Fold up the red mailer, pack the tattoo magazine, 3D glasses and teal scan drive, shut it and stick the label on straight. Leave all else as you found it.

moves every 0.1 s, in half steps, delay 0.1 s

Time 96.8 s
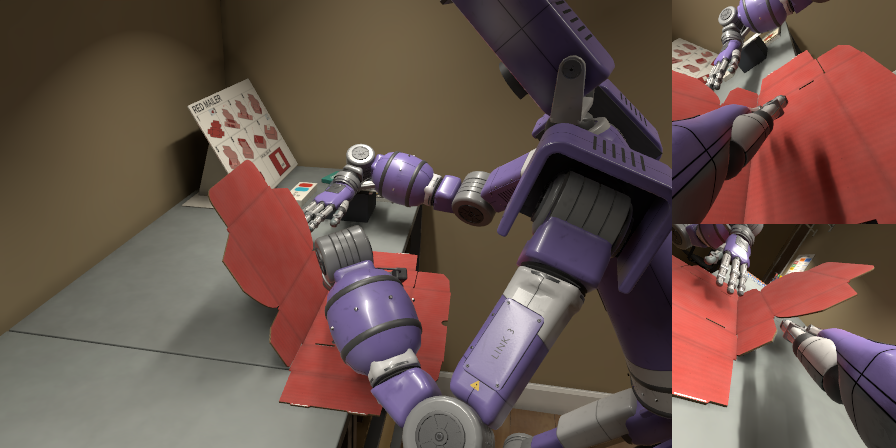C523 R495649572479591464453458422030t555604575i527644597m504653602r483645597e578626578 L507648487499600507498507400028t556396575i526359601m504347602r482355597e533637402

L499490512t500500499i501496495
hold
Lt499500500
hold
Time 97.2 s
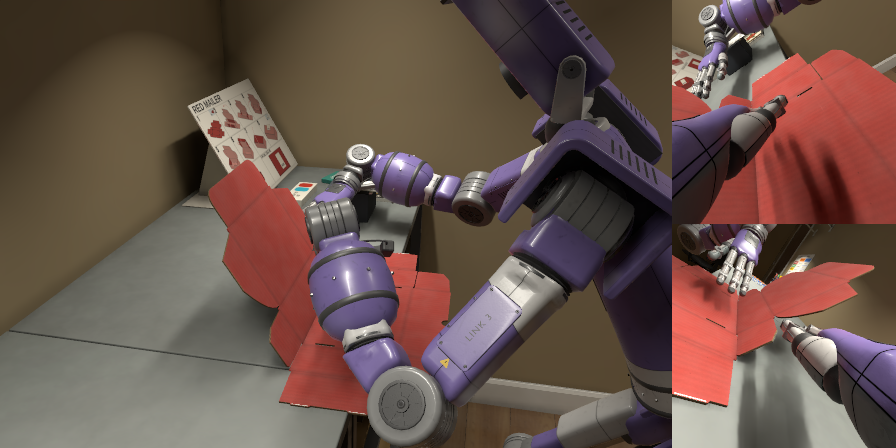C523 R495649572479591464453458422030t555604574i527644597m504653602r483645597e578626578 L507644491500600500491500400028t555396574i527360601m504347602r482355598e526635410

Rt501498503i500496505m500491508r500498502 Li500497496
Rt499491510i502489511m500446525r501472520
Rt493485515i502477519m501400503r505419517
Rt483481515i502474518m501406458r507399475
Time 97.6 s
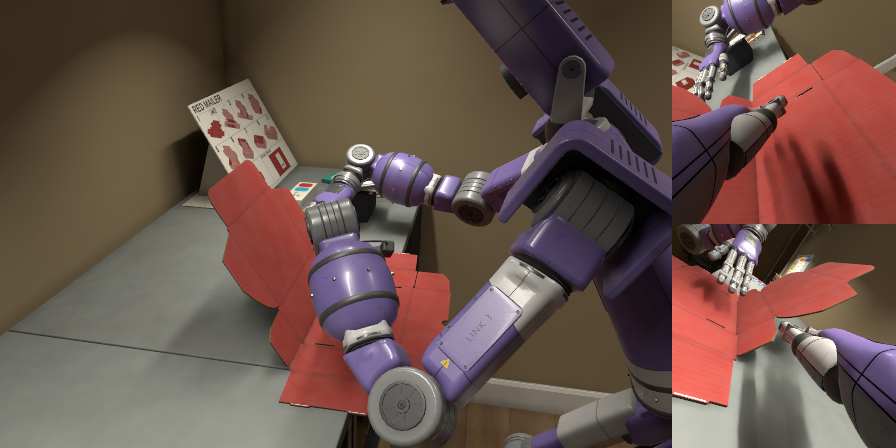C523 R495649572479591464453458422012t554598582i528635605m504615624r483626613e578626578 L507644491500600500491500400028t555396574i526359601m504347602r482355598e526635410

Rt480484509m500447443r506431440
Rt485492503i500489505m500488461
Rt494496501m500499485
Rt498497502r500501494
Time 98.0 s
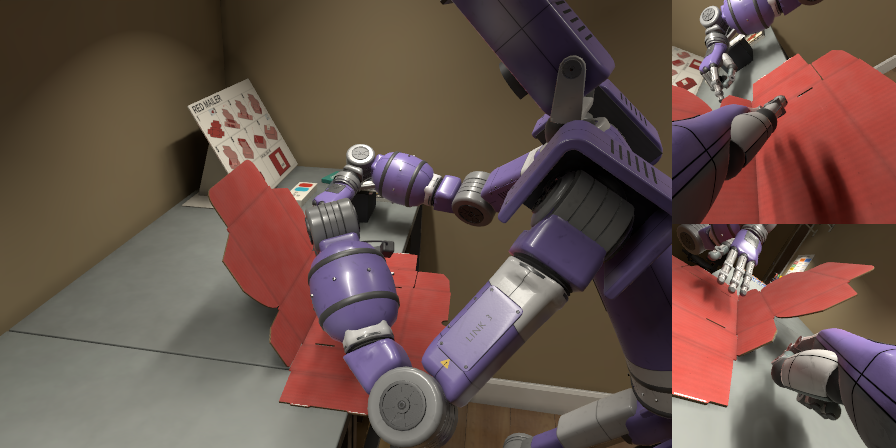C523 R495649572479591464453458422000t533581594i529611621m505540568r490537562e578626578 L507644491500600500491500400028t555396574i526359601m504347602r482355598e526635410

Rt500497501m500501497
Lt511507504i498502502m500507507r500501501
Lt523532520i494513511m499545524r501525518
Lt514562538i491522517m500591508r504571520
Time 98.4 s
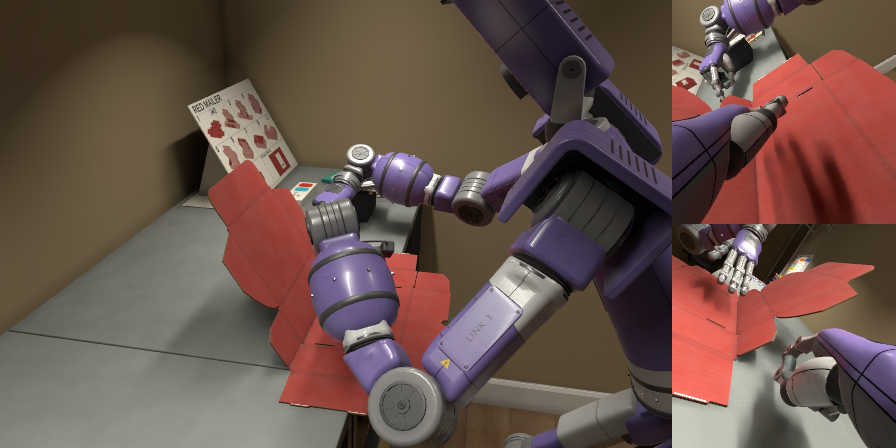C523 R495649572479591464453458422000t532578595i529610621m505540564r490538558e578626578 L507644491500600500491500400028t558398575i526360602m504349604r482355598e526635410

Lt479584544i492528517m502593468r507596484
Lt442583529m503556449r506571449
Lt447555510i498510504
Lt473527499
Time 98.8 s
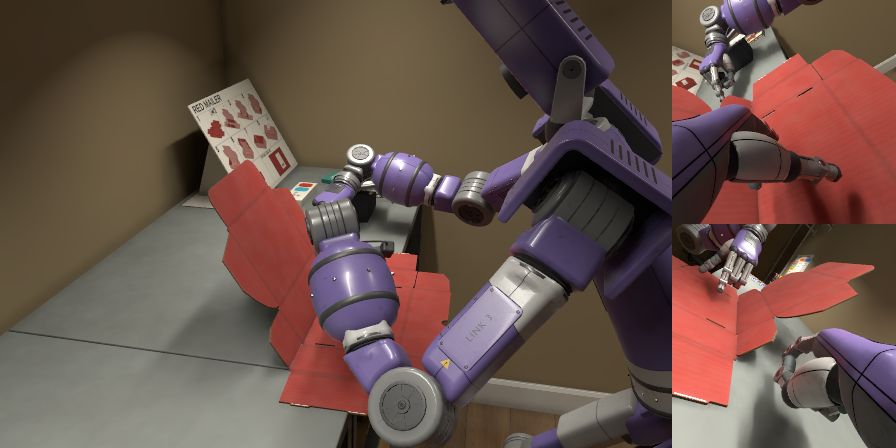C523 R495649572479591464453458422000t532578595i529610621m505541564r490538558e578626578 L507644491500600500491500400056t535496626i516394624m506455580r490459578e526635410

Lt489510497r500500494
Lt494503499
L499504503
L494520516
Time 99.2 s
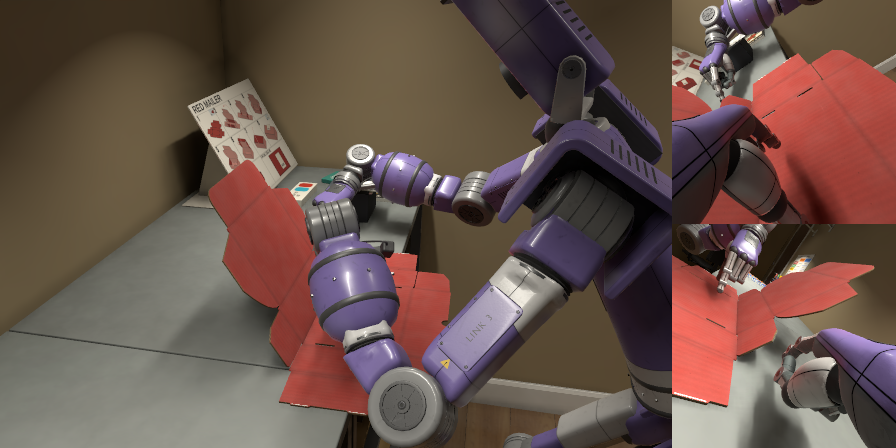C523 R495649572479591464453458422000t532578595i529610621m505541564r490538558e578626578 L506644491500600500491500400070t516512623i515397625m506456575r490459566e526635410

R502504495 L491536528500502500500
R507522466 L494540520
R518538439 L499534507
R539526447500496500500 L500522500
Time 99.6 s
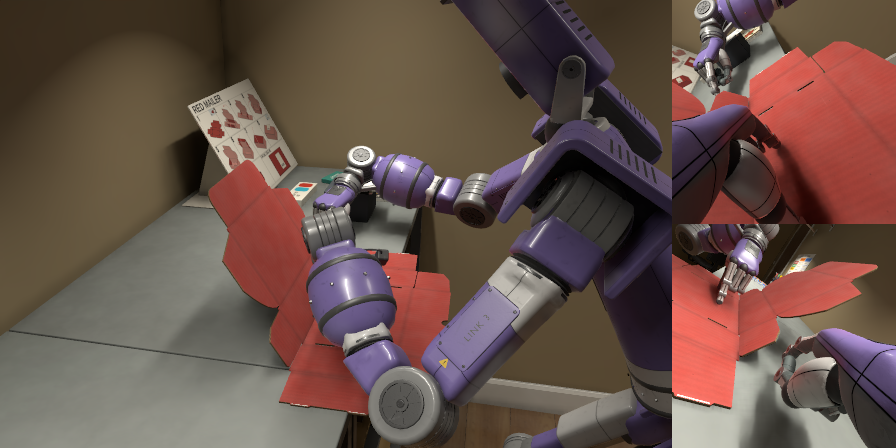C523 R497652567479591464453458422000t532578595i529610621m505541564r490538558e582631576 L505650495500600500490500401071t515513623i515397625m506456575r490459566e527637412

R557504472498492501500 Li500496499
R561484479
R553474467 Lt501498501i501495499
R540472453500500500500i500499500 Lt501497501
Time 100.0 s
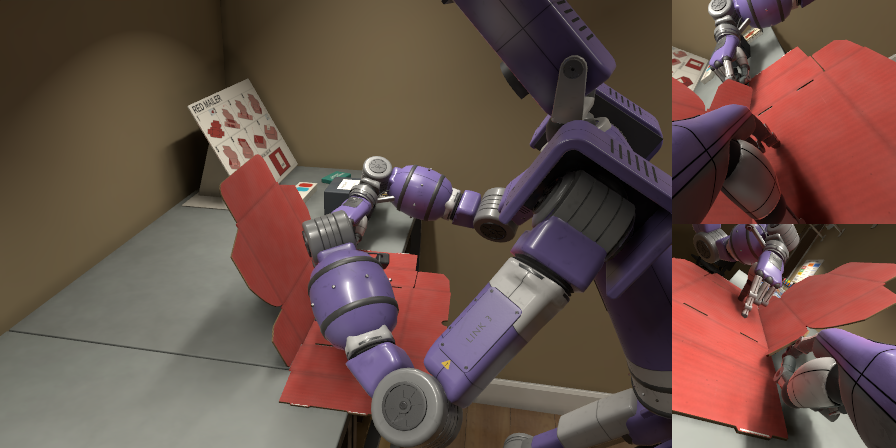C523 R508652559479591463455458421000t532578595i529610621m505541564r490538558e594636576 L505651495500600501490501401072t515514622i515397624m506456575r490459566e527637412

R526476442500506500500 L499520498i501495498
R511482433497514499500i501500500
R501488429497520499500i501500500
R488498431500524500500i501501500 Lt500496501
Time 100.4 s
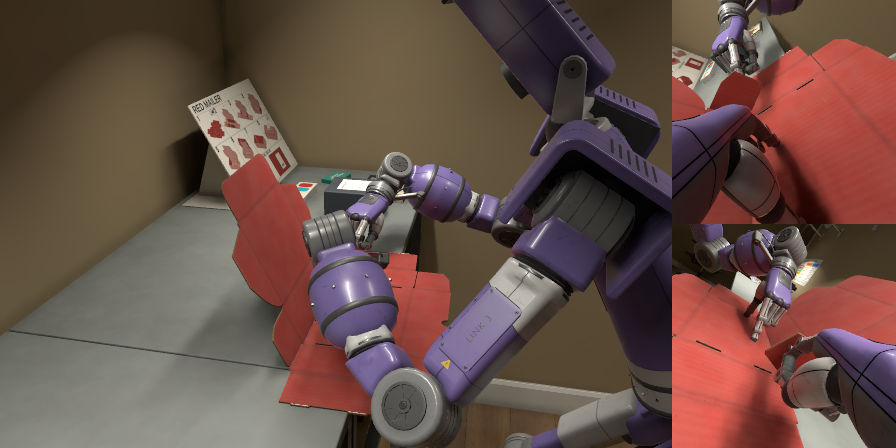C523 R513647547477591465449458425000t532578595i528608622m505541564r490538558e601640573 L505651495500600501490501401073t515514622i515396624m506456575r490459566e527637412

R479510435500528500500i501502500 Li500495498
R472520444500532500500 Lt501496501
R475522459498530501500i501503499 Lt503496502
R494506492498506501500 Li501495498
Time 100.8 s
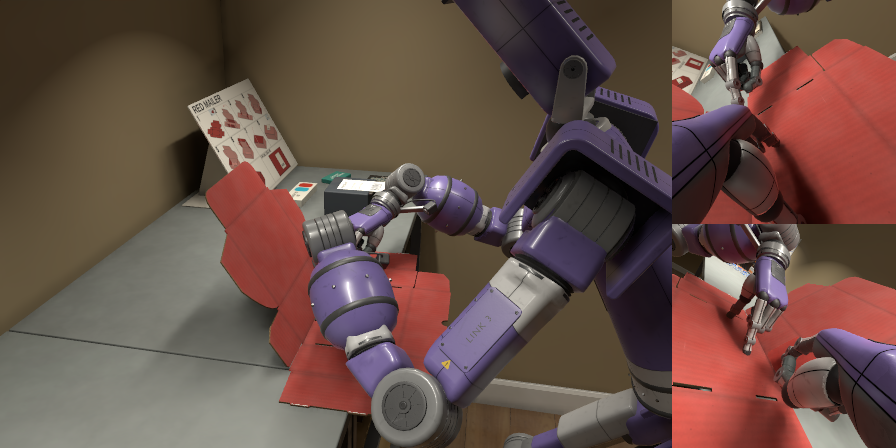C523 R509649535471591470436459435000t532578595i529609622m505541564r490538558e603645568 L505651495500600501490501401072t515513622i515395624m506456575r490459566e527637412

R517490527500480500500i500502499 Lt502496501
R527484560501470502500
R534486575500472500500 Li500495498
R549488574i499499500 Lt501495501
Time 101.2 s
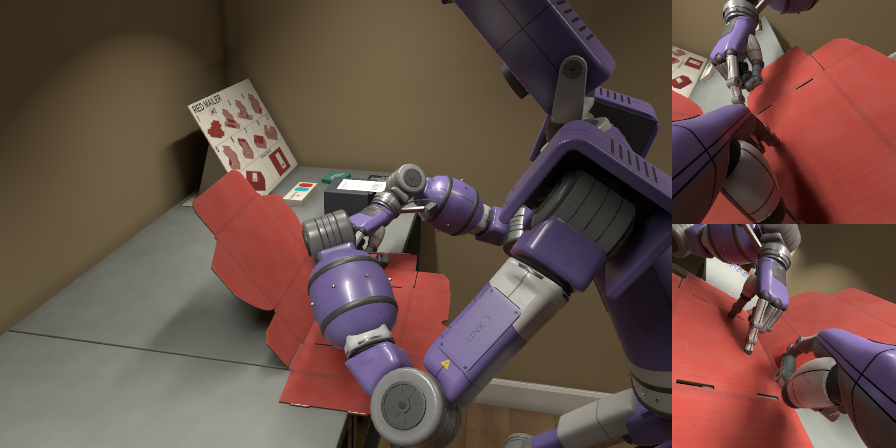C523 R513648541473591468443458430000t532578595i529611621m505541564r490538558e605641573 L505651495499600500490500401073t515513622i516395624m506456575r490459566e527637412

R568490568
R586492549500506500500
R588494530500510500500 Lt501495502
R557498514
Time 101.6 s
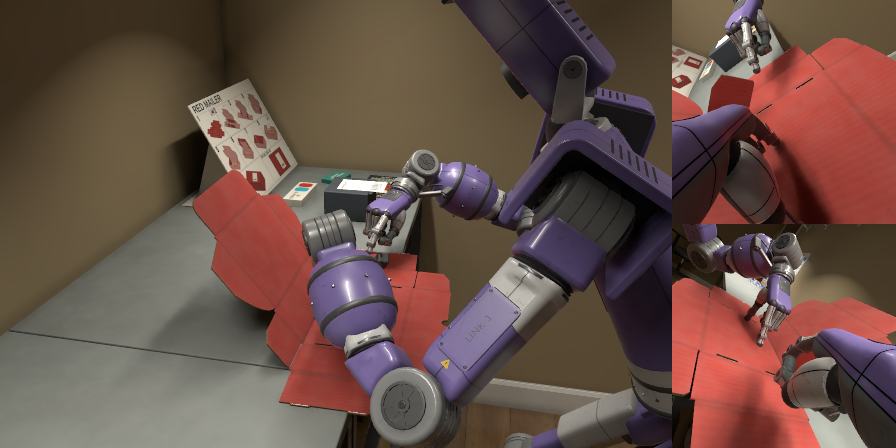C523 R528645553473591467443458430000t532578595i529610621m505541564r490538558e622637576 L505651495499600500490500401073t515513622i515393623m506456575r490459566e527637412

Lt501495502i500497499
hold
hold
hold
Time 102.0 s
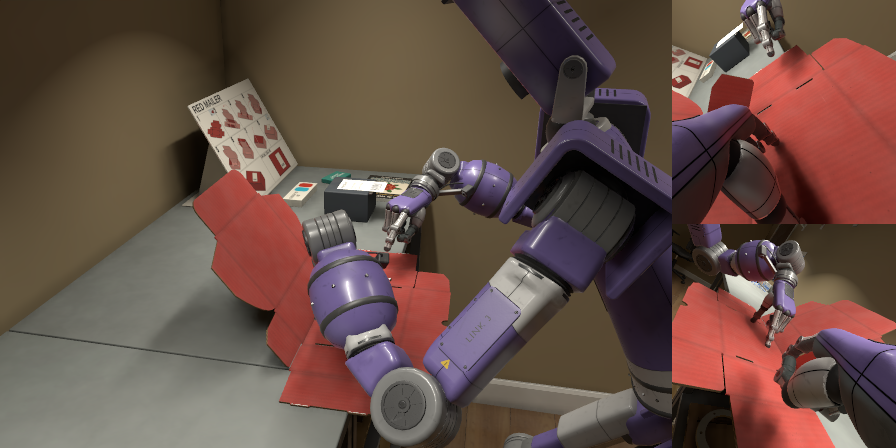C523 R533645554473591468442458430000t532578595i529610621m505541564r490538558e625637576 L505651495499600500490500401073t515513623i515393623m506456575r490459566e527637412

hold
Li500498499
R496502502
hold
R498502501 Lt500494502
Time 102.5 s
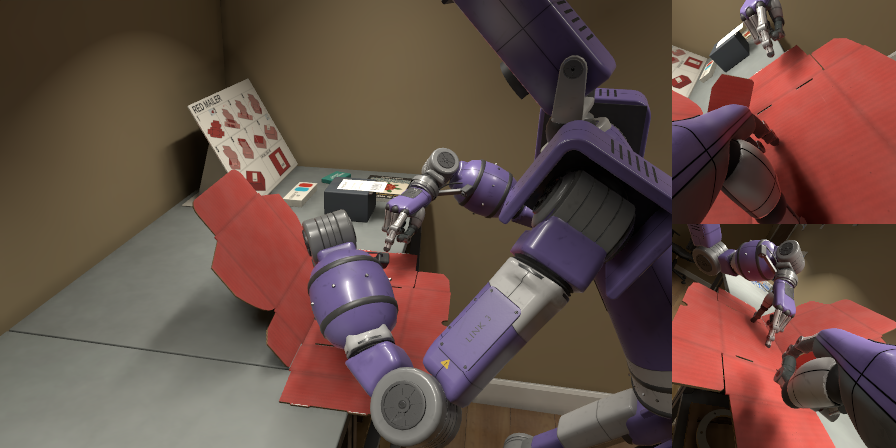C523 R533645554473591468442458430000t532578595i529610621m505541564r490538558e625637576 L505651495499600500490500401073t515513623i515393623m506456575r490459566e527637412

Li500499500
hold
Lt501494502i501500500
hold
R496502502 L497520499 B499500500
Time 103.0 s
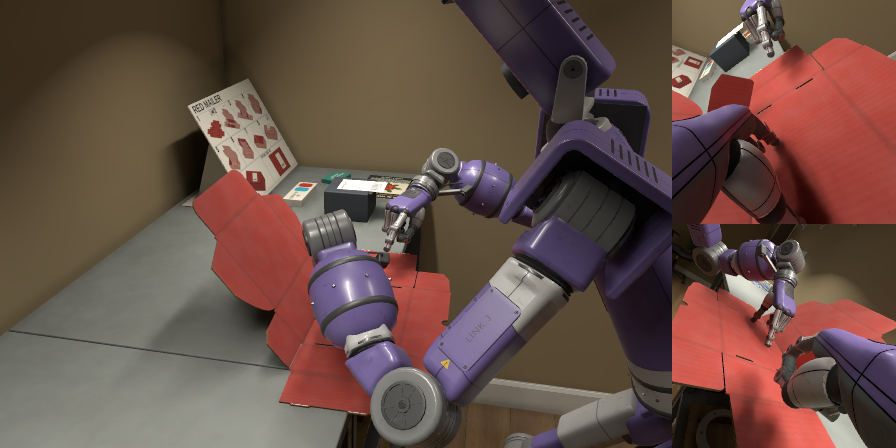C523 R533645554473591468442458430000t532578595i529610621m505541564r490538558e625637576 L505651495499600500490500401073t515513623i515393623m506456575r490459566e527637412

R492502502 L495520498 B498500499
R487500501 L491518500i500501501 B496499499
R484500503 L487520500501498497500 B494499498
R482500504500498500500 L485520500t500493502 B492499497
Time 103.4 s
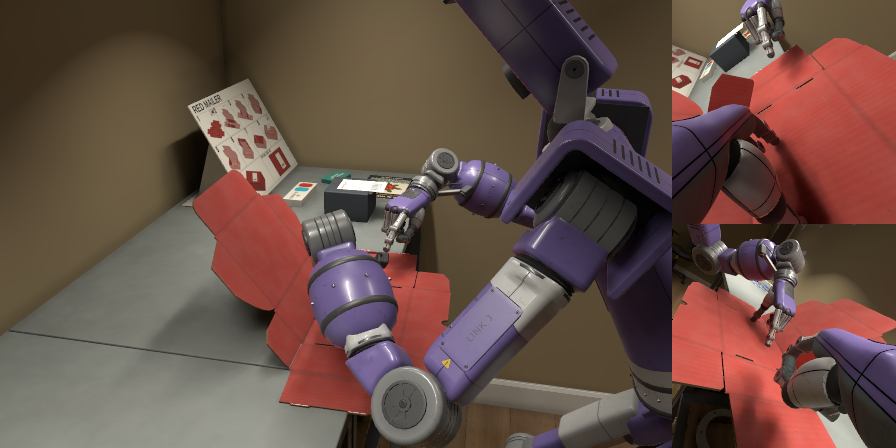C523 R533645554473591468442458430000t532578595i529610621m505541564r490538558e624637576 L505651495500600500490500401073t516513623i516393623m506456575r490459566e528636413

R477502502 L480520500i500501500 B490499497
R472500502 L476520500500498500500t500492502i500501500 B489499497
R471500504 L474520501 B488499496
R469500503500498500500 L471520500 B487499495
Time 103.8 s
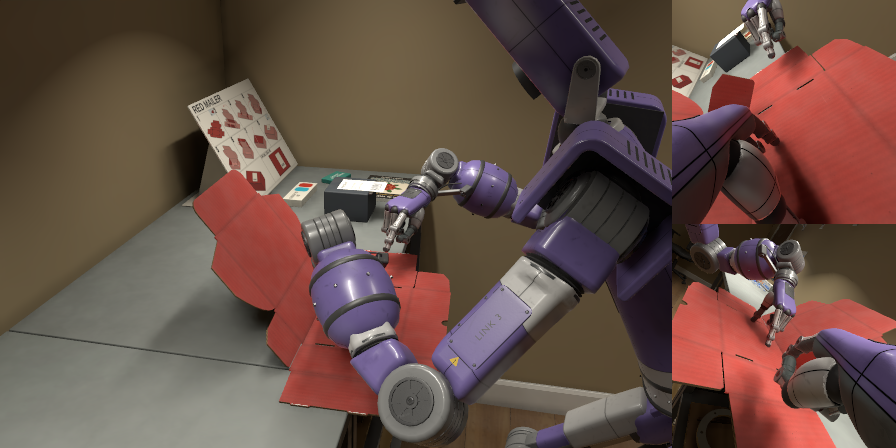C523 R533645554473591468442458430000t532578595i529610621m505541564r490538558e624637576 L505651495500600500490500400074t515514623i516393623m506456575r490459566e530635413

R467502504 L470520501499498498500i500503501 B486499495
R462502504500498500500 L468520502t500491503i500504501 B485499495
R460502505 L466520502500498500500t499491503i499506502 B484499495
R460500505500498500500 L466520502500498500500t499490503i499507502 B483499495
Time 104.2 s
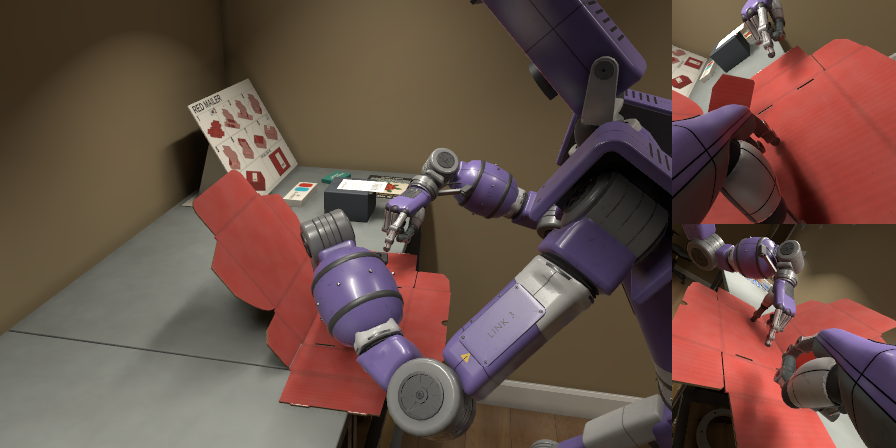C523 R533645555473591467442458430000t532578595i529610621m505541564r490538558e624637575 L505651495500600500490500401074t516514622i516394623m506456575r490459566e532634414

R460500505 L465520501499496498500i499508502 B483499495
R460502503500498500500 L464520499t499489503i500509502 B484499495
R460502505 L464520499i500510503 B484498495
R460502505 L465520501498498501500t499489503i500511503 B484498495
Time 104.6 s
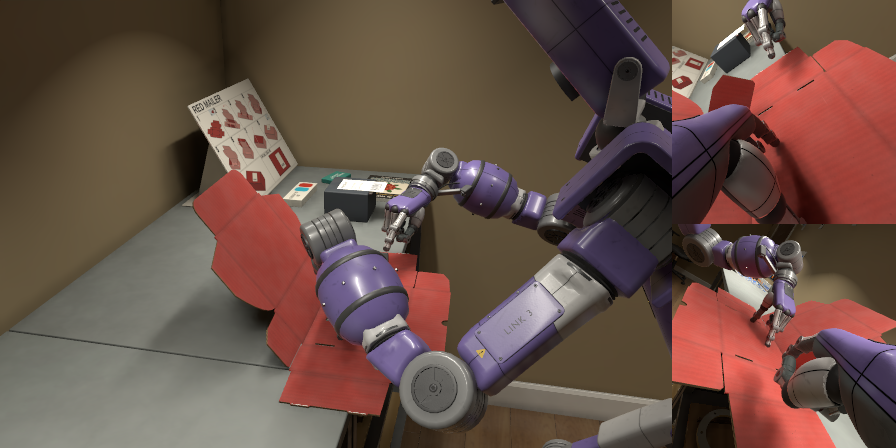C523 R533645554473591467442458430000t532578595i529610621m505541564r490538558e624636572 L505651495500600501490501401073t515514622i515395623m506456575r490459566e537632416

R464500503500498500500 L467520500t499488503i500513503 B485499495
R466500502 L470520501498498501500i500513503 B486499495
R464502503 L470520501497498499500t499487503 B487499495
R469502505 L473520499497498499500 B488499496
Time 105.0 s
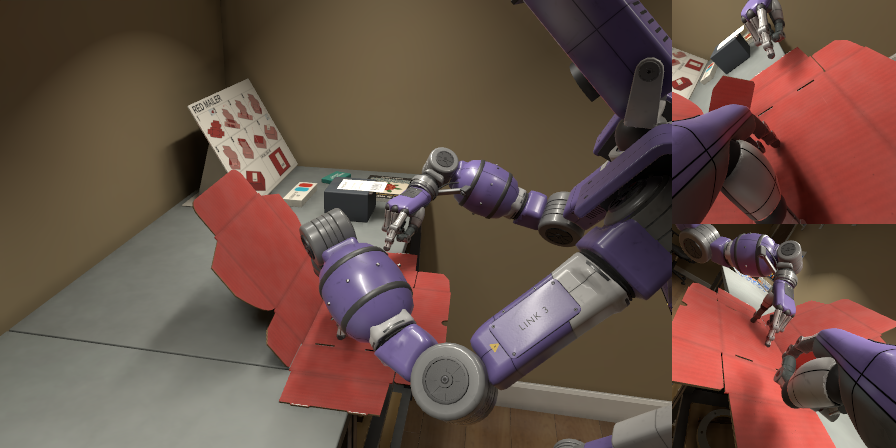C523 R533645554473591467442458431000t532578595i529610621m505541564r490538558e624635570 L505651496500600501489501401073t516514622i515396624m506456575r490459566e540630418

R474502505500498500500 L476520500497498499500 B489499497
R477502502 L478522499 B490499497
R479502503 L482522499497498499500 B492500497
R482502504 L486522498t499487503 B493500498
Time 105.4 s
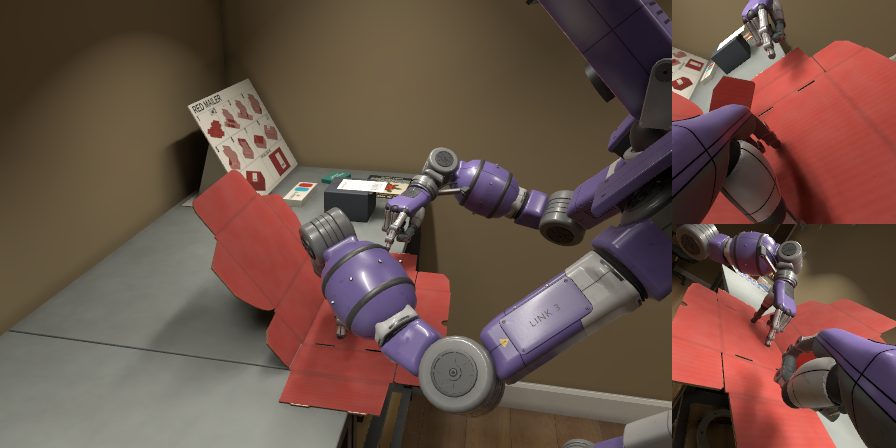C523 R533645555473591467442458431000t532578595i529610621m505541564r490538558e624633568 L505650496500600501489501401071t515513623i515397624m506456575r490459566e542628419

R487502501 L490522498 B495500499
L495522498
R496502500 L497522497
hold
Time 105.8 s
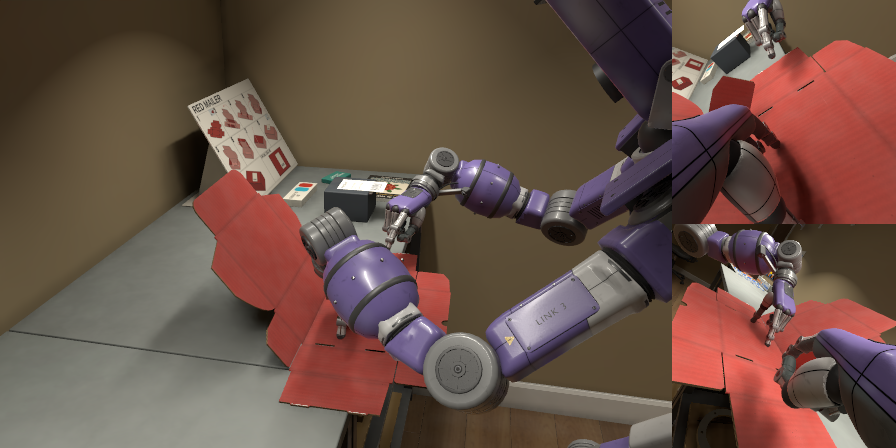C523 R533645555473591467441458431000t532578595i529610621m505541564r490538558e624633568 L505650496500600501489501401071t515512623i515397624m506456575r490459566e543628419

R496502502 Lt499489503
Lt499490502
Lt498491502
Lt498492502
Lt498493502
Lt498494501
hold
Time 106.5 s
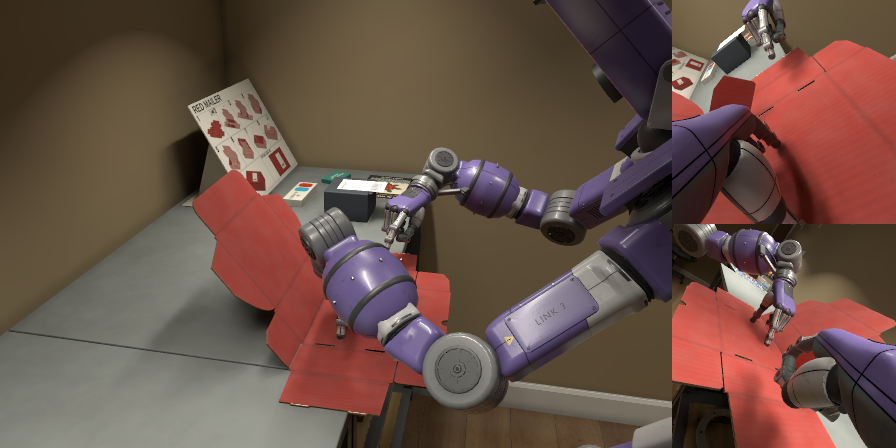C523 R533645555473591467441458431000t532578595i529610621m505541564r490538558e624633568 L505650496500600501489501401071t515513623i515397624m506456575r490459566e543628419

hold
L498502501500500500500t498494501
hold
hold
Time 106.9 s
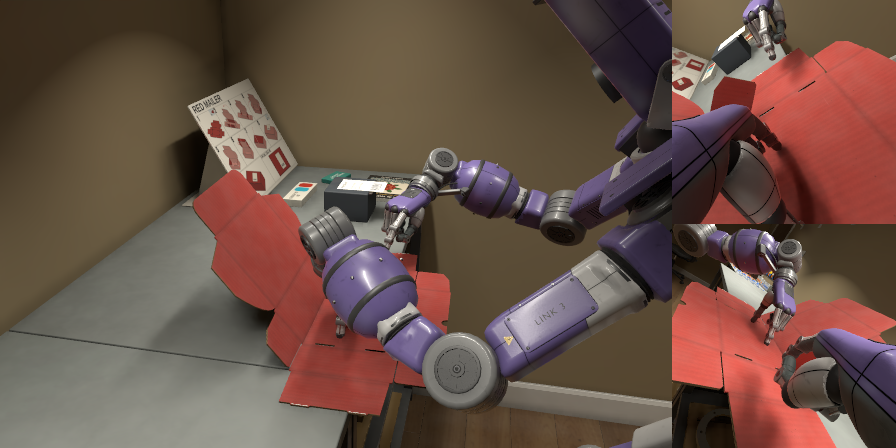C523 R533646555473591467441458431000t532578595i529610621m505541564r490538558e624633568 L505650496500600502489502401064t514509623i515404626m506456575r490459566e543628419

Lt500499500
L499506498
Lt501499500i500504501
hold
Lt501498501
Lt502498501i500503501
Li500503500
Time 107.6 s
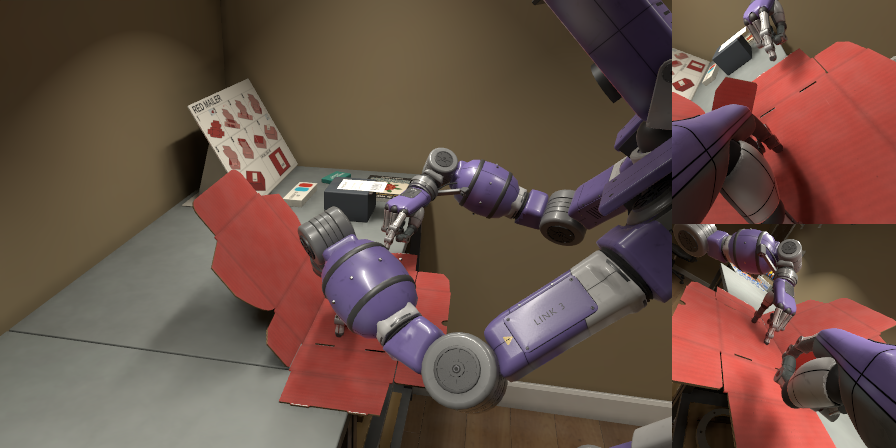C523 R533645555473591467441458431000t532578595i529610621m505541564r490538558e624633568 L505650496500600502489502401064t514509623i515404626m506456575r490459566e543628419

Lt502499500i500502500
Li500500499
Lt502499500
R516506477498502501500 L501510497
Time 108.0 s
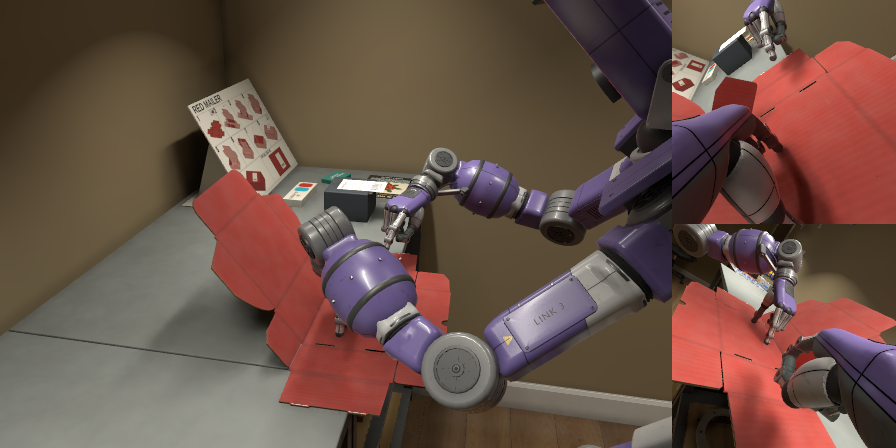C523 R533645555473591467441458431000t532578595i529610621m505541564r490538558e624633568 L505650496500600502489502401064t515509623i516403626m506456575r490459566e543628419

R541516441497502503500 L502518499t503500500i500502501
R558524416495504504500 L502524499i500503501
R559526413495504504500 L501532497
R560528411495504504500 L501534497t503499500i500502500
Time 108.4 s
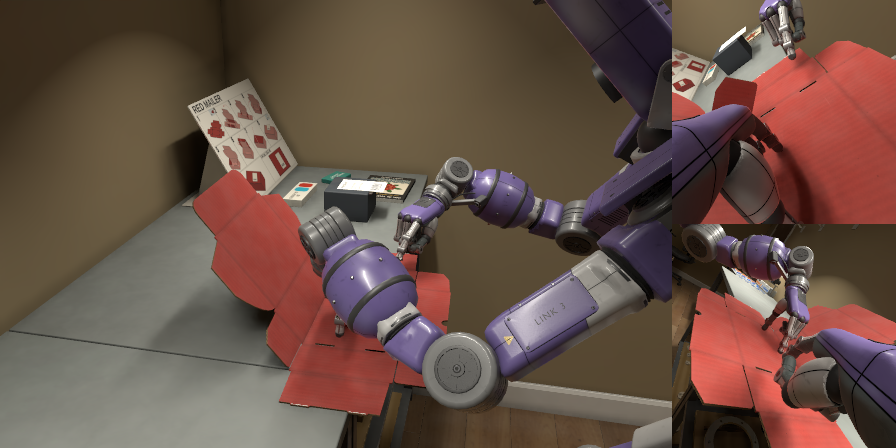C523 R540648544471590467441456433000t532578595i529610621m505541564r490538558e634639564 L505650496499600502489502401064t515509623i516404626m506456575r490459566e543628419

R559528413494504505500
R559526412493504503500 Li499501500
R559526412493502503500 Li499503501
R556532411495502504500
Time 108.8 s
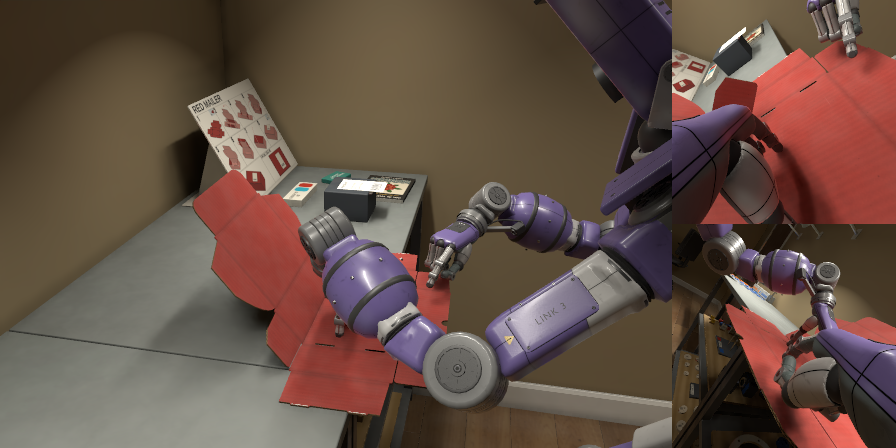C523 R555654523466587464440451437000t532578595i529610621m505541564r490538558e655647554 L505650496499600502489502401065t515510623i516404626m506456575r490459566e543628419

R549538414495504504500
R531554420e551520433 Li499502500
R508574430498500501500 Lt504498500
R485586443 Li500501500
